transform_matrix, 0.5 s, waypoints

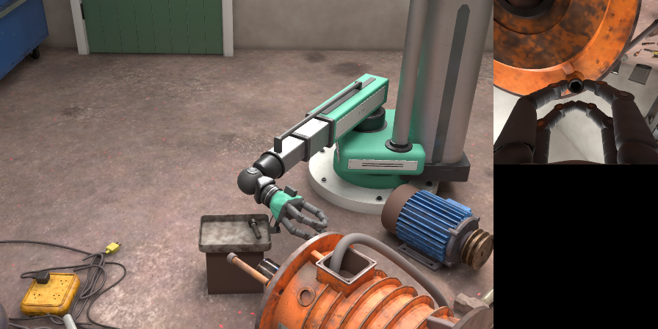R 247 750 310, -73 67 -14, -62 -72 -31, 18, tips 19 -16 146, 18 17 145, -18 5 143, -18 -6 143. Camera 349 1907 1184, 6 -86 -51, -100 -6 -1
matrix: 0.307 -0.616 -0.726 0.247 0.140 -0.725 0.675 0.750 -0.942 -0.308 -0.136 0.310; gripper: 0.018; thumb: 0.019 -0.016 0.146; index: 0.018 0.017 0.145; middle: -0.018 0.005 0.143; ring: -0.018 -0.006 0.143

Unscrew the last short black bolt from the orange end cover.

matrix: 0.664 -0.206 -0.719 0.241 0.593 -0.441 0.674 0.741 -0.456 -0.874 -0.170 0.301; gripper: 0.002; thumb: 0.018 0.007 0.134; index: 0.018 -0.015 0.128; middle: -0.018 -0.022 0.127; ring: -0.018 0.019 0.127
